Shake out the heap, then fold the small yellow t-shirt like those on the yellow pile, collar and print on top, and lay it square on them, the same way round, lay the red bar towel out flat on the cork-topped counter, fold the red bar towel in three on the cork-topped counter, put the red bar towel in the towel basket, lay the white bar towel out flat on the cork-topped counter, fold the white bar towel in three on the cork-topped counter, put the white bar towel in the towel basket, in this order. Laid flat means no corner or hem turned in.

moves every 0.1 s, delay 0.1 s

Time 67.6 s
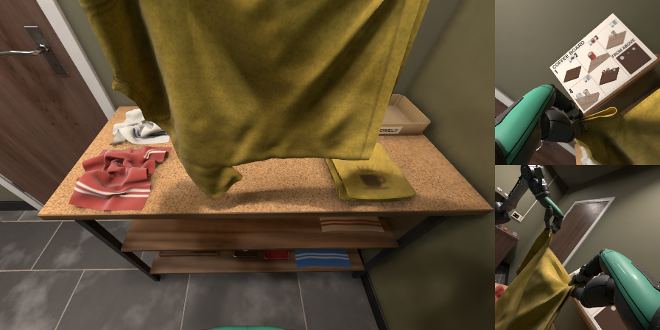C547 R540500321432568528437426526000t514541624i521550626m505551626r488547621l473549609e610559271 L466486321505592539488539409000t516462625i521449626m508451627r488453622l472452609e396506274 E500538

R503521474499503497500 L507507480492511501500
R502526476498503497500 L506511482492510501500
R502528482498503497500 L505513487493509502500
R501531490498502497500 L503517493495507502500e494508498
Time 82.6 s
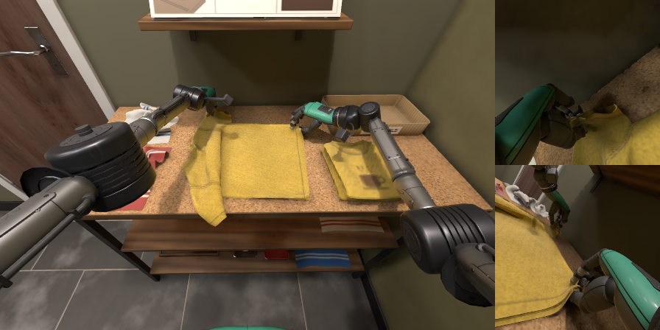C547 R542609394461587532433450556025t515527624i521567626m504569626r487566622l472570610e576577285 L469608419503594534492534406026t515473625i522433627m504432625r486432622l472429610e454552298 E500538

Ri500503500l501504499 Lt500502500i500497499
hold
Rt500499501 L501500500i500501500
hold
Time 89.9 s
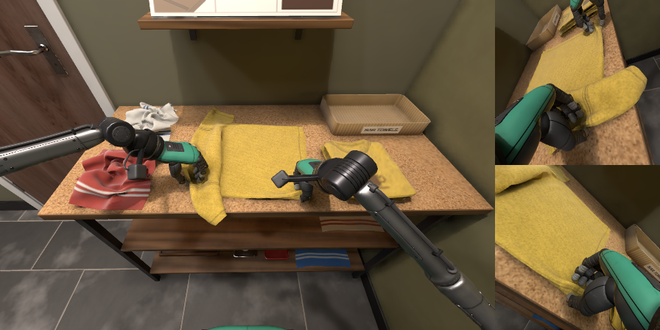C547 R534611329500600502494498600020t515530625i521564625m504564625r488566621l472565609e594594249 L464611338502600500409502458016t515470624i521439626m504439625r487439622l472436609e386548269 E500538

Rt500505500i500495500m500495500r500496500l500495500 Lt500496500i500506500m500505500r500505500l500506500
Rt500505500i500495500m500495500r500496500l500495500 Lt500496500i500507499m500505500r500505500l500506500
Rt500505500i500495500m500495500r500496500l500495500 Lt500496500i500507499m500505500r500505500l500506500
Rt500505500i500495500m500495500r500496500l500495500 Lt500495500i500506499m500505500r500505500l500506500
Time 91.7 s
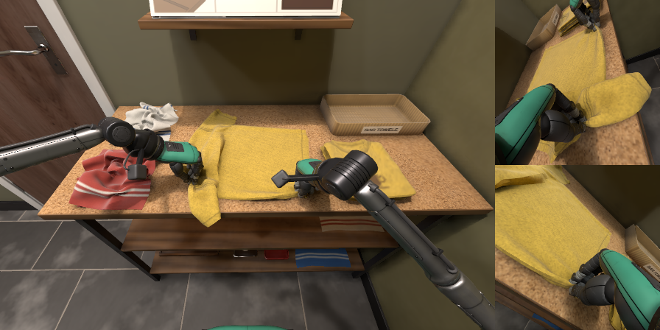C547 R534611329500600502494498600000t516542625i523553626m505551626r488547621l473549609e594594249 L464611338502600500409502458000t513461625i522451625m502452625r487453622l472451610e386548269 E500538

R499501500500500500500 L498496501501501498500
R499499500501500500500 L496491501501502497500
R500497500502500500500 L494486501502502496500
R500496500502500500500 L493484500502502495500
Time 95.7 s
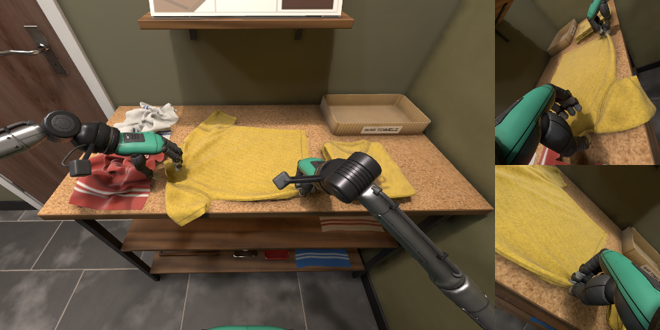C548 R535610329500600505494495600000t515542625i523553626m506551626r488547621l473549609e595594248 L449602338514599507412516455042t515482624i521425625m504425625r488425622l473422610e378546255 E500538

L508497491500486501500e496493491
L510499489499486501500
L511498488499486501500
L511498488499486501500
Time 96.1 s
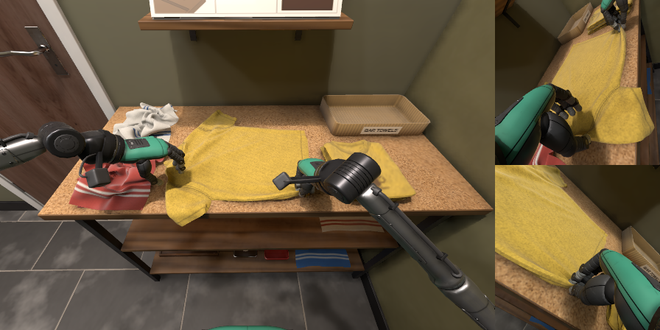C547 R535610329500600505494495600000t515542625i523553626m506551626r488547621l473549609e595594248 L452602334510599508423513437042t515482624i521425625m504425625r488425622l473422610e377543252 E500538

L511499488499485501500
L510500489498485501500
L509500490498486501500
L509500490498485501500
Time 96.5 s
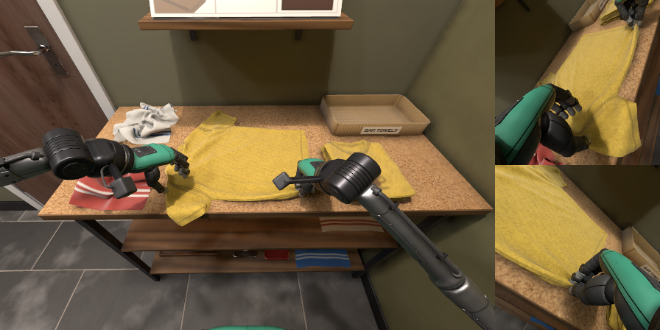C547 R535610329500600505494495600000t515542625i523553626m506552626r488547621l473549609e595594248 L457601329507599508439511421042t515482624i521425625m504425625r488425622l473422610e376543250 E500538

L508501490497484501500
L508502490497483501500
L509503490497482501500
L509503489497482501500
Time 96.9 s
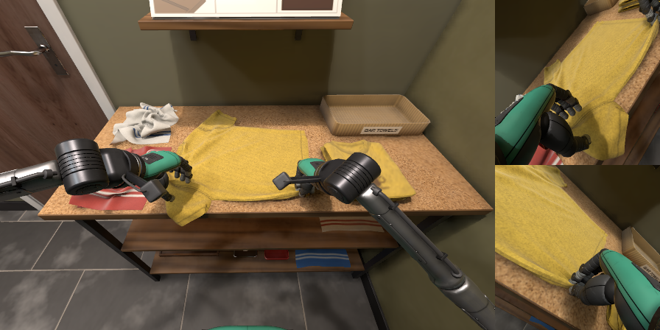C547 R535610329500600505494495600000t515542625i523553626m506552626r488547621l473549609e595594248 L460602324503600506460507409042t515482624i521425625m504425625r488424622l473422610e377544252 E500538

L508504490497484501500
L507505492497486501500
L505506494498489501500e507504513
L503506496499493501500
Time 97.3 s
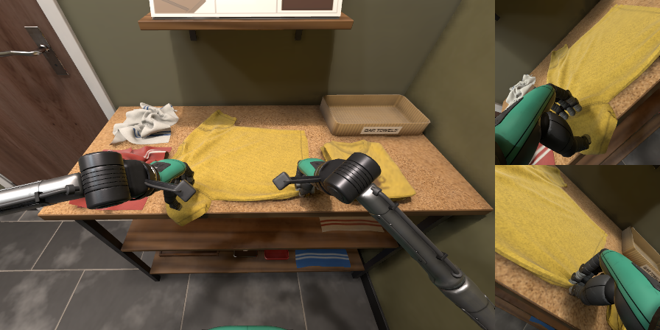C547 R535610329500600505494495600000t515542625i523553626m506552626r488547621l473549609e595594248 L463604320501600502484502401042t515482624i521425625m504425625r488425622l473422610e381548259 E500538

L502507498499497501500
L501509499
L500511499
L500512499
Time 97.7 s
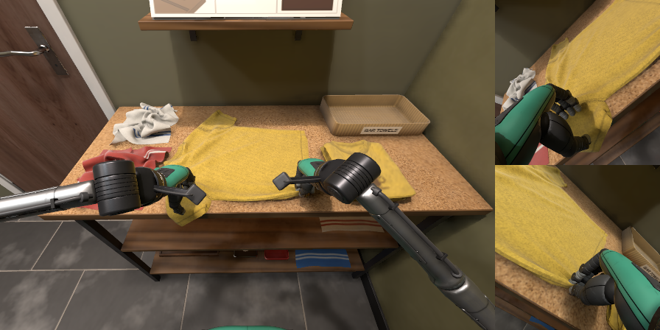C547 R535610329500600505494495600000t515542625i523553626m506552626r488547621l473549609e595594248 L463608320500600501487502401042t515482624i521425625m504425625r488424622l473422610e382550261 E500538

L500510500
L500507500
L500504500
hold
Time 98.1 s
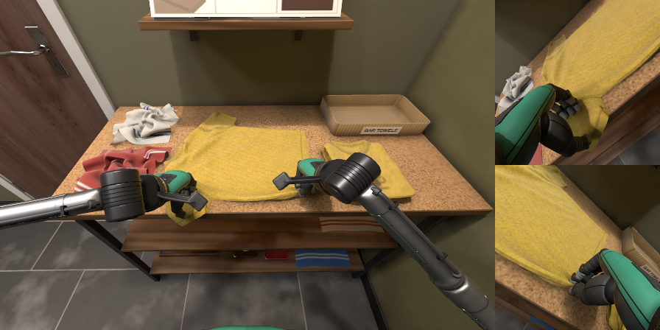C547 R535610329500600505494495600000t515542625i523553626m506552626r488547621l473549609e595594248 L464612320500600501487502401042t515482624i521425625m504425625r488424622l473422610e382551261 E500538

hold
Lt500497500i500503500m500503500r500503500l500501500
L500501500t500494500i500505500m500505500r500505500l500503500
Li500505500m500505500r500506500
Lt500496500i500505500m500505500r500506500l500503500
Lt500496500i500505500m500505500r500506500l500504500
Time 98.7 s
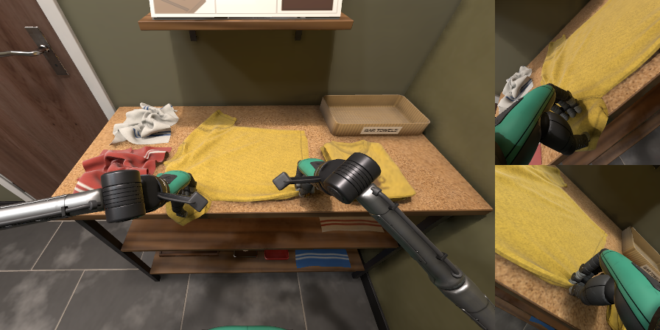C547 R535610329500600505494495600000t515542625i523553626m506552626r488547621l473549609e595594248 L464612320500600502487502401032t515476624i521429625m504429625r488430622l473425610e382551261 E500538

Li500505500m500505500r500506500
Lt500496500i500505500m500505500r500506500l500504500
Lt500496500i500505500m500505500r500506500l500505500
Lt500496500i500505500m500505500r500506500l500505500
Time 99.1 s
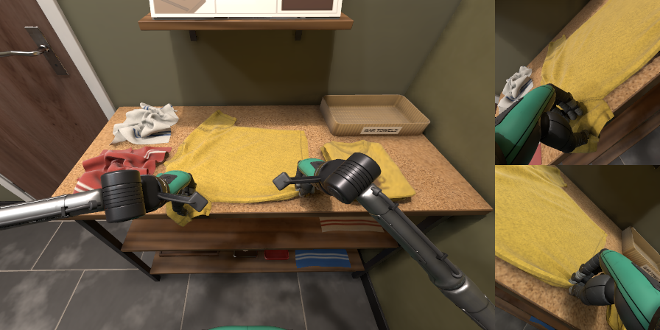C547 R535610329500600505494495600000t515542625i523553626m506552626r488547621l473549609e595594248 L464612320500600502487502401023t515473624i521435626m504435625r488438622l472430610e382551261 E500538

Lt500495500i500506500m500505500r500506500l500505500
Lt500495500i500506500m500505500r500506500l500506500
Lt500494500i500506500m500505500r500506500l500506500
L499501500t500493500i500506500m500505500r500506499l500506500
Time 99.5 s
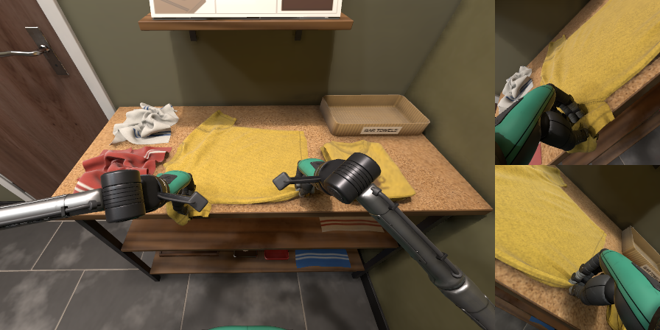C547 R535610329500600505494495600000t515542625i523553626m506552626r488547621l473549609e595594248 L464612320500600502487502401015t515471625i521441626m504441625r488445622l472437610e382551261 E500538

Lt500492499i500507500m500505500r500506499l500506500
Lt500497499i500507499m500505500r500505500l500506500
Li500508498m500505500l500506500
Lm500505500l500506499
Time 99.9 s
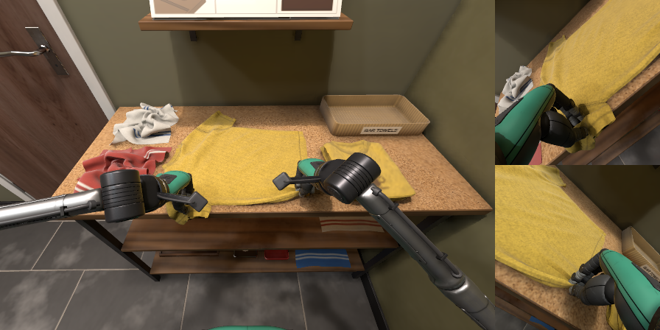C547 R535610329500600505494495600000t515542625i523553626m506552626r488547621l473549609e595594248 L464612320500600501487501401006t515468625i521447626m504446626r488451622l472443610e382551261 E500538

Lm500506500l501506499
Lt500489497i499502499m500502499
Lt502476492i499509496m500504497
Lt504465485i498515493m501506495
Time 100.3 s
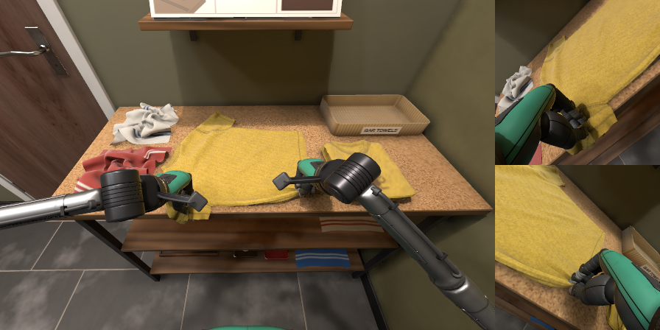C547 R535610329500600505494495600000t515542625i523553626m506552626r488547621l473549609e595594248 L463612320500600501487501401001t515468625i521452625m504452626r488453622l473451609e382551261 E500538

Lt504465484i498518492m501507496
hold
Lt504466483m500507496
Lt504465483i498520490m500508496
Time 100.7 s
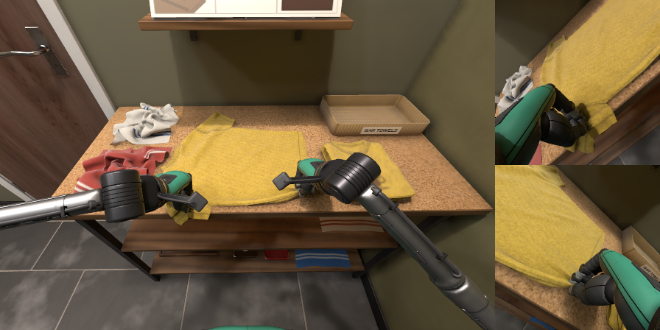C547 R535610329500600505494495600000t515542625i523553626m506552626r488547621l473549609e595594248 L463612320500600501487501401000t515464624i520451625m505452624r488453622l473451609e382551261 E500538

R500498500 L500497501
R500496501 L500492502
R500493502 L500486504
R500491502499500500500 L500482506
R500490502498500500500 L501480508
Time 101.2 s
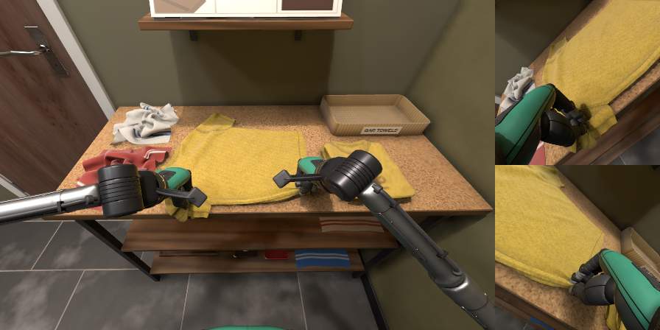C547 R535608330500600505494495600000t515542625i523553626m506552626r488547621l473549609e594594250 L463608321500600501487501401000t515464624i521450625m505452624r488453622l473451609e382549261 E500538

R500491503498500500500 L501481509499500500500
R500492504498500500500 L501483510
R500493505498500500500 L501485511499500500500
R500493505498500500500 L501487512
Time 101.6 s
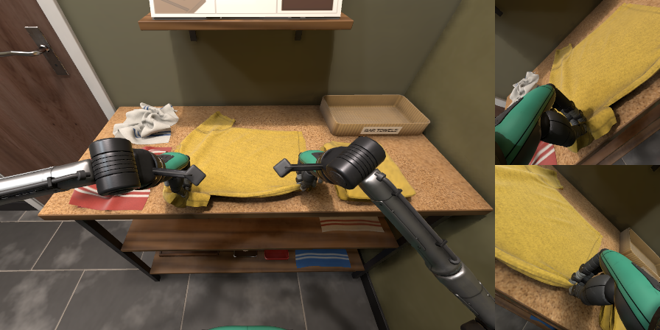C547 R535604331500600502495498600000t515542625i523553626m506552626r488547621l473549609e593593254 L464600325500600500487500401000t515464624i521450625m505452624r488453622l473451609e383548264 E500538

R500494505497500500500 L501489513499500500500
R501494506497500500500 L501490514498499500500e505494510
R501494507497500500500 L501490516497499500500
R501495508497500500500 L501491518497499501500
